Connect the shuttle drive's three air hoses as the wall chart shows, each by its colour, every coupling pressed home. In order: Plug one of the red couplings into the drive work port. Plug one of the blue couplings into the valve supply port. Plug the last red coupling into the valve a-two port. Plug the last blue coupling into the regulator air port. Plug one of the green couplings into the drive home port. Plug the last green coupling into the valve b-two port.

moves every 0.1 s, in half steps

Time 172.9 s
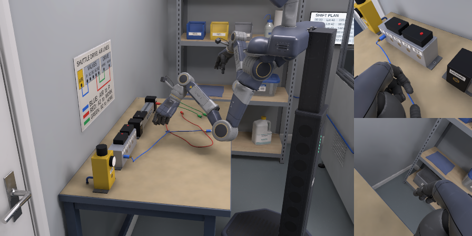C521 R562617741480598496479500598096t515488623i521606624m504606625r487607622l472604602e583625668 L478652625477593527557490581010t517471606i518436608m506457574r490460566l478461559e550644584

L545504596498522502500e489498527
L545504596498522504500e487496528
L545506596500522504500e483494530
L545508596500522502500
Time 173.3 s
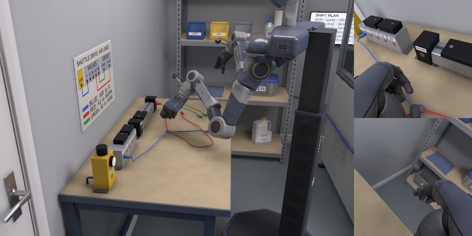C521 R562617741480598496479500598096t515488623i521606624m504606625r487607622l472604602e583625668 L489654649480593530572493569010t517471606i518436608m506457574r490460566l478461559e547644590

L545508596498522502500
L545510598498520504500
L545512596500520504500e480486542
L545512596500522504500e481484544
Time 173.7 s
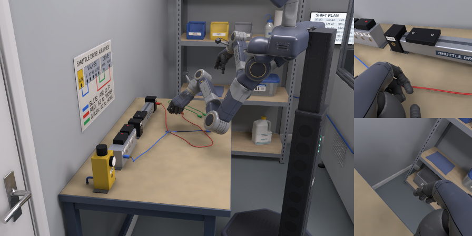C521 R562617741480598496479500598096t515488623i521606624m504606625r487607622l472604602e583625668 L498657671482593532582496557010t517471606i518436608m506457574r490460566l478461559e543641599

L545512596500522502500e483484550
L544514594500522502500e486482554
L544514592500522504500e490482553
L539512582500518504500e495482551
